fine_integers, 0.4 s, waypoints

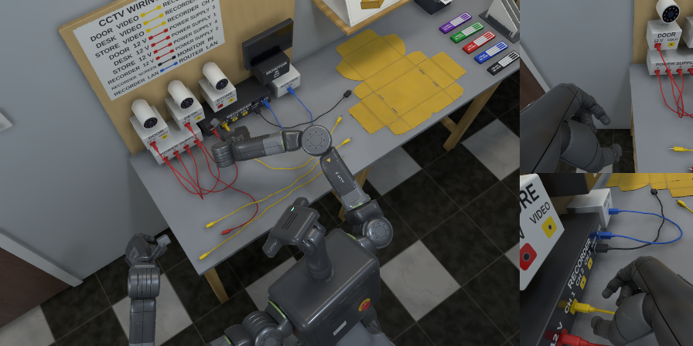R 718 -158 862, 69 -8 -72, -20 -98 -9, 16, tips 15 26 124, 15 69 125, 6 44 74, -10 40 66, -21 39 59. L 465 297 1055, 11 -46 -88, -97 -24 0, 17, tips 15 -25 124, 15 -70 125, 6 -43 74, -10 -40 66, -21 -39 59. Base. Camera -38 299 2246, 36 -27 -89, -65 -76 -3
71809,-15842,86193,-28798,3488,-11814,1558,1517,2563,12398,1512,6889,12513,593,4353,7377,-985,4036,6584,-2150,3925,5944,46511,29683,105501,21939,-17170,5531,1651,1463,-2477,12443,1499,-6951,12511,603,-4305,7384,-969,-4020,6571,-2145,-3915,5940,0,0,0

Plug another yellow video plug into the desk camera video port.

56909,-10392,91471,-27953,-819,-11454,1575,1536,2547,12396,1494,6877,12507,580,4324,7349,-987,4045,6597,-2128,3931,5951,46518,29672,105506,21950,-17173,5522,1643,1477,-2471,12442,1497,-6953,12518,580,-4314,7339,-975,-4015,6553,-2123,-3916,5943,9,-16,0
